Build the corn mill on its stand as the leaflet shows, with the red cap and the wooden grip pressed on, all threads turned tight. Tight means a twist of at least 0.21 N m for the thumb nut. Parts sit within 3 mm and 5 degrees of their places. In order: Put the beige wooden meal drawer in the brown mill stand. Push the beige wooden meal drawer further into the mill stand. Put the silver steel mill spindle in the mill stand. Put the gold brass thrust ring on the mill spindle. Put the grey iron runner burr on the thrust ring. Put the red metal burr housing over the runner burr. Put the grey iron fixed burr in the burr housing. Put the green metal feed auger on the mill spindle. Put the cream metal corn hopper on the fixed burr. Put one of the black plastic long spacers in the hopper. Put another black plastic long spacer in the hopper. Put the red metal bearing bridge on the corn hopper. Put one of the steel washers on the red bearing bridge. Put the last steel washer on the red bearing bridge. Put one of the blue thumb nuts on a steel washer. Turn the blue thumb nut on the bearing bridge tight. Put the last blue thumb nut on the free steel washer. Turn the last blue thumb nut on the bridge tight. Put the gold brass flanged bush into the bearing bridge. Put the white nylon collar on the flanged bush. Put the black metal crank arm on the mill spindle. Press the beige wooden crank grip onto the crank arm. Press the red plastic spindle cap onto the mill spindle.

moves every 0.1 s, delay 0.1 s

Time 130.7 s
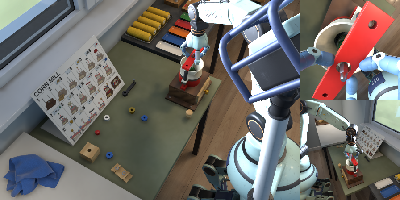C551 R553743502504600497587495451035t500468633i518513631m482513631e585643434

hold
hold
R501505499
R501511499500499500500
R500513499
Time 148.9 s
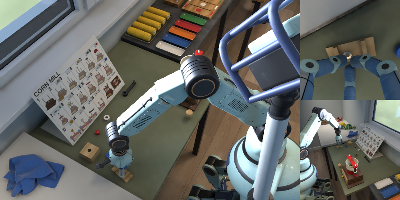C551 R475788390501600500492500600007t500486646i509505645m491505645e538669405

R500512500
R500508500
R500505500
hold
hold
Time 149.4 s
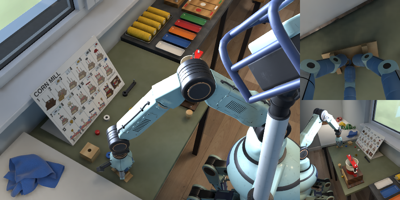C551 R475793390501600500492500600011t500486647i512506646m488507646e536672405

Rm499501500
hold
Rt500505500i496498500m504498500
R501501500m504498500
R501501500501500500500t500505500
R502501499t500505500i496498500
Rt500500499i496498500m499500500
Rt500499500i496498500m499499500
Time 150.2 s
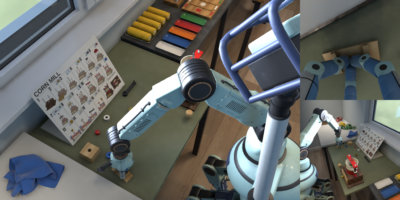C551 R475793390501600501492499600003t500491647i507504647m491507647e536671405

R501501500t500503498i497498498m504496498
Rt500507497i494497495m508494495
Rt500508497i493496495m509494495
hold
hold
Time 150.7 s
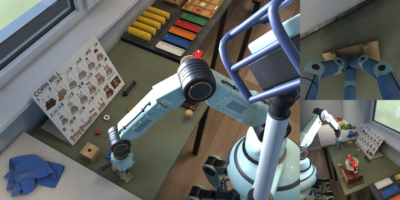C551 R476793390501600501492499600001t500492646i506504646m491506647e536671405

R500488501
R503474505
R512467518
R522467532
R527470541
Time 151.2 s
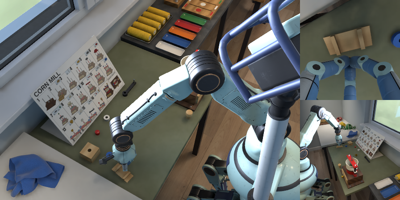C551 R479782395500600501491499600001t500492647i506504646m492505646e542665407

R529475545
R531477546
R531477546
R530477546
R531477547
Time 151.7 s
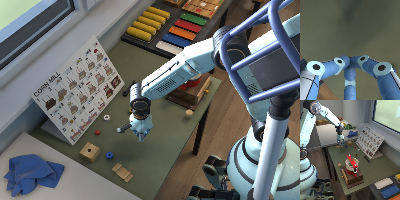C551 R495768420500600500492500600001t500492647i506504646m491505646e560651418

R531477547
R531477547
R530478546
R531477547
R531477547
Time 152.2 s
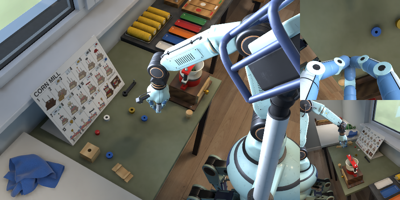C551 R510757443500600500492500600001t500492647i506504646m491505646e577643422

R530477546
R530477547
R530476548
R531476547
R530475547
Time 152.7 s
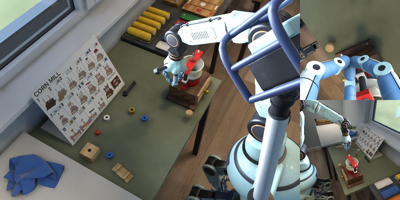C551 R527744468500600499492501600001t500492647i506504646m491505646e587640422

R529475546
R530474547
R531474547
R530476547
R531483548
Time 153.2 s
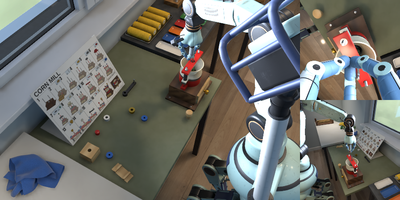C551 R545729496500600499492501600001t500492647i506504646m491505646e588640425

R531493548
R526510540
R518524529
R510526516
R504521506
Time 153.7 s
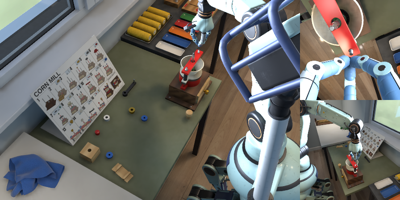C551 R557731516500600499492501600001t500492647i506504646m491505646e586644438

R501513501
hold
R500500500
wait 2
R499502501
R499504502
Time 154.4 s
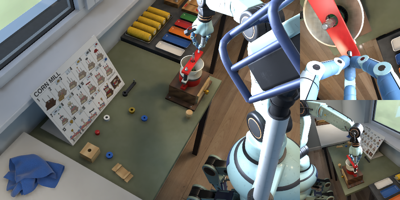C551 R558736517501600500492500600001t500492647i506504646m491505646e585645441

R499505501
R499505501
R500505501
R500505500
hold
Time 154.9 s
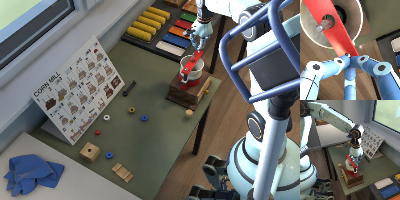C551 R558739518501600500492500600001t500492647i506504646m491505646e585646442

hold
Rt500506497i494496496m507496496
Rt500505497i496497497m506497497
hold
Rt500502498i498499498m503498498
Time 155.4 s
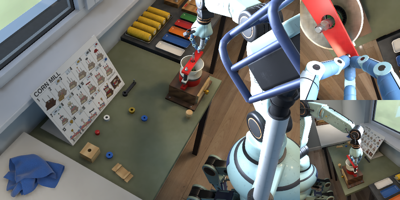C551 R558740518501600500492500600001t500492647i506504646m491505646e585646442

Rt500498499i503501499m499500499
Rt500494500i506503501m496502500
Ri506503501
hold
hold
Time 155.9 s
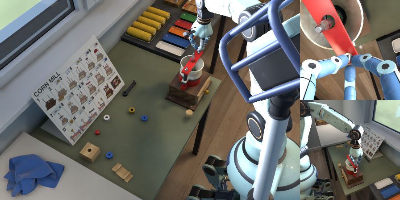C551 R558740518501600500492500600009t500487646i510506646m489506646e585646442

hold
R499486500500498500500t500494500i505503500m494503500
R496472500500496500500t500487500i511506500m489507500
R480471495500491500500
R462479489499485500500
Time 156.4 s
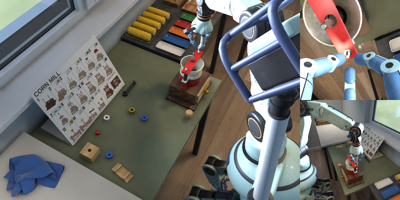C551 R558736518501600500490500599017t500483646i514508646m486508646e585645440

R453501483499479500500
R453523479500475500500
R455534475500472501500
R458537472499470501500
R459538469500467500500
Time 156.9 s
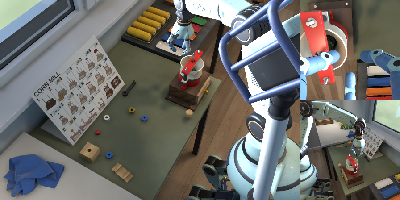C551 R536735509501600500455501589038t500473646i523513647m477514647e579647440

R461536468500466501500
R463536464499465501500
R465535461500465501500
R468534459500467501500
R472533457499468501500
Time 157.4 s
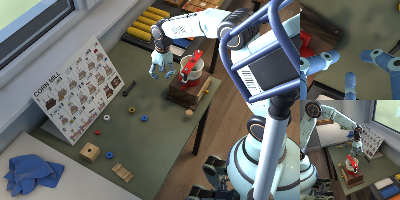C551 R515756491502600500410502544038t500473646i523513647m477514647e568652439

R474534454499470500500
R476533454500473500500
R478531459500478501500
R482529465499483501500
R488524477499488501500
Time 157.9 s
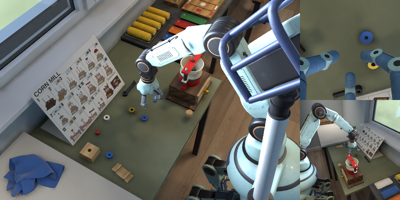C551 R500774467502600500401502488038t500473646i523513647m477514647e557657435

R494518488500493501500
R498511494
hold
hold
hold
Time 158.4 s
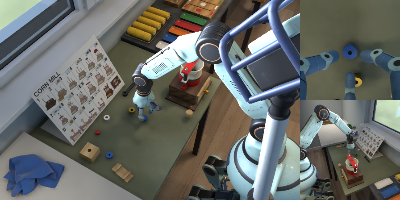C551 R496784457501600500404501473038t500473646i523513647m477514647e552661434

R500507501499500500500
R500515500
R500518500
R500517500
R500514500
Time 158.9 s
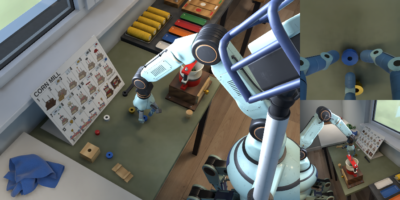C551 R496790457501600499404501473038t500473646i523513647m477514647e549663436

R500509500
R500504500
hold
R500500500
Rt500511500i490494500m510494500
hold
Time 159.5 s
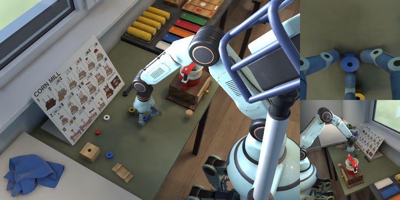C551 R496794457501600499404501473038t500473646i523513647m477514647e547665437

Rt500509500i493496500m507496500
Rt500503498i494497497m505497497
Rt500508495i488493493m511493493
Rt500512493i483490489m517490489
Ri484491491m516491491
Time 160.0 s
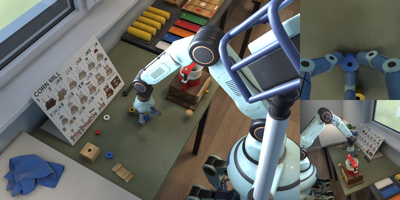C551 R496794457501600499404501473024t500480646i517510647m483510646e547665437

hold
hold
R501487501500499500500i485491492
R502474504500498500500
R508464515500496500500
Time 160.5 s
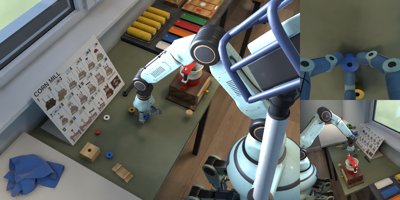C551 R496790458501600499404501472023t500480646i517509646m483510646e548664436

R514460528500494500500
R519461537500491499500
R522465541500490499500
R523467542500489499500
R524466543500488499500
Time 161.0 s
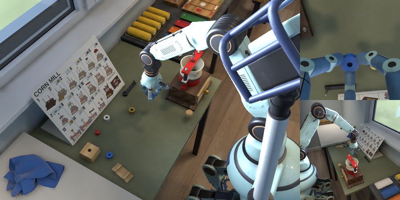C551 R504772473501600499408500460023t500480646i517509646m483510646e561655437

R526466540500487499500
R528467537500487499500
R531466535501486499500
R533466532501486499500
R535465530500487499500
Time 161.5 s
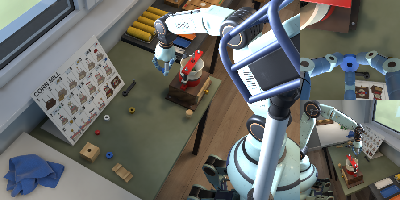C551 R520751496502600499423501436023t500480646i517509646m483510646e571650440

R537465528500487499500
R539465525500488499500
R540465523500488499500
R544469522500489499500
R545478521500490499500
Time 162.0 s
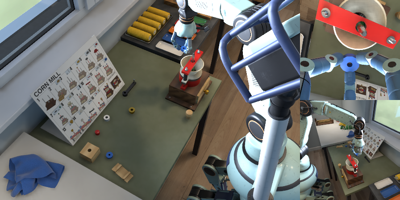C551 R539733510502600499439500421023t500480646i517509646m483510646e581646439

R540497516500492499500
R530516511500494499500
R518522506
R507519501501498499500
R502511499i486490492m514492493
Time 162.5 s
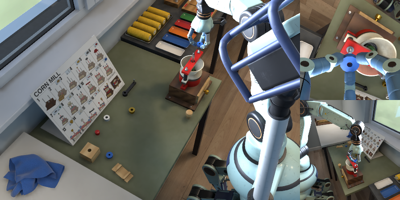C551 R558734517502600499450500413023t500480646i517509646m483510646e585645441

hold
hold
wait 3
R499500500
hold
hold
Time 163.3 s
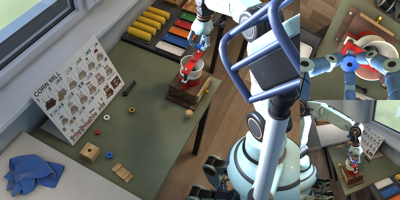C551 R558736517503600500451501413023t500480646i517509646m483510646e585646441

hold
R500501500
R500503500499500500500
R499505500
R499505500
R500505500
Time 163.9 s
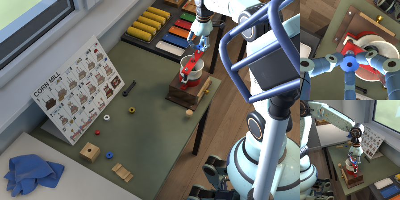C551 R558738517503600499451500413023t500480646i517509646m483510646e585646442

R501505500
R500505500
R500505500
R500505500
R500505500
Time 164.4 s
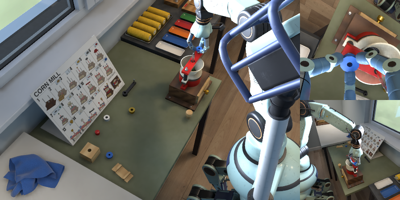C551 R558740517503600499451500413023t500480646i517509646m483510646e584646443

R500504500
hold
hold
R500501500500524500500
R500500500501548500500
R501501500502556500500
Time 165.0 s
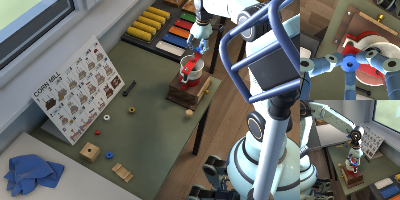C551 R558741517503600499439501421023t500480646i518508646m484510646e584647443

R501501499502556500500i484492491m512491493
R500500499501556500500
R500501500501556500500
R500501500501557500500
R500500499501557499500
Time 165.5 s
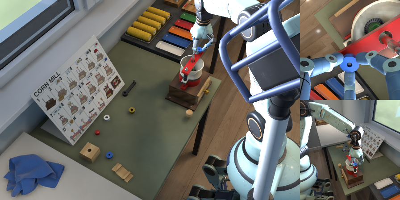C551 R558741517502600499401502515023t500480646i517509646m483509646e584646442

R500500499501557499500
R500501499501558500500
R500500499501556500500i486491493m515491493
R500500499502557500500
R499501499502556500500
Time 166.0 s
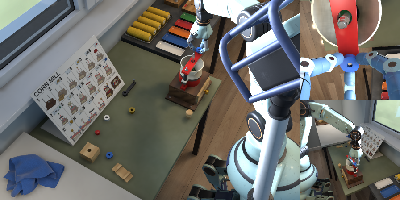C551 R558741517503600499468502595023t500480646i516509646m482510646e584646443

R499500500501556500500
R499500500501556500500
R499501500501557499500
R499501500501556499500
R499501500502556500500
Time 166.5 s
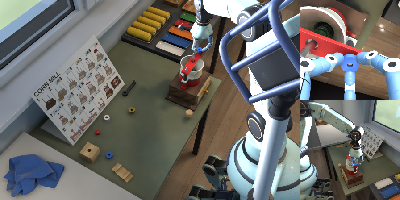C551 R558741517504600499568499573023t500481645i517510646m483510646e584647443

R499501500502556500500
R499500500502557500500
R499501500501557500500
R499501500501557500500t500508496i489492494m511493494
R500501501501557499500t500503499i496497498m504497498
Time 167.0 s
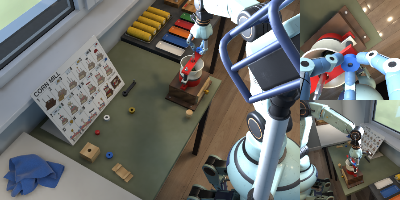C551 R558741517503600499597497476023t500481645i517509646m483510646e584647443

R500501501501552499500t500499500i500501500m499500500
R500501500501532499500t500497500i502502500m497501500
R500501500501507500500t500496500i503502500m496502500
R500500500500477500500
R500499500499453500500t500499500
